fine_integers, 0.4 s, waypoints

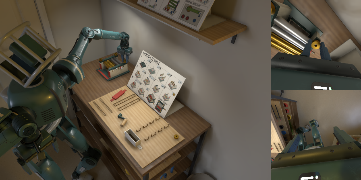R 281 -266 1114, -1 0 -100, -26 -97 0, 110. L 138 763 916, 0 0 -100, 100 -4 0, 27. Base. Camera 785 -533 1854, -30 69 -65, 92 39 0
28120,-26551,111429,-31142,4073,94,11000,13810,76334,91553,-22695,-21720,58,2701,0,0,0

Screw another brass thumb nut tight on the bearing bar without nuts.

28169,-26592,111381,-31140,4073,93,11000,13765,76241,91600,-29203,-11783,-43,2260,-48,29,5
